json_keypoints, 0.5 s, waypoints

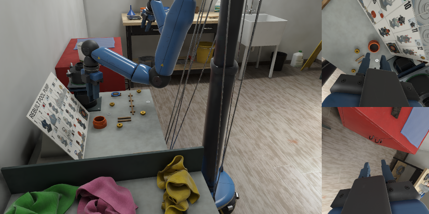R 378 -599 343, 35 -27 -90, 75 -50 44, 35. L 490 173 193, 8 0 -100, 88 -47 7, 32. Base. Camera 51 1148 724, 10 -86 -50, -99 -12 1
{"right": {"points": [336.3, -566.8, 450.4, 357.6, -585.1, 330.5, 398.7, -612.7, 354.7]}, "left": {"points": [480.6, 173.9, 312.6, 512.9, 161.4, 194.9, 467.5, 185.4, 191.2]}, "base": [0.0, 0.0, 0.000]}

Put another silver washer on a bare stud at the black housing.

{"right": {"points": [336.1, -566.2, 450.6, 357.5, -584.6, 330.8, 398.5, -612.2, 355.0]}, "left": {"points": [481.1, 174.6, 313.1, 513.4, 162.0, 195.3, 468.0, 186.0, 191.6]}, "base": [4.4, -8.0, 0.126]}
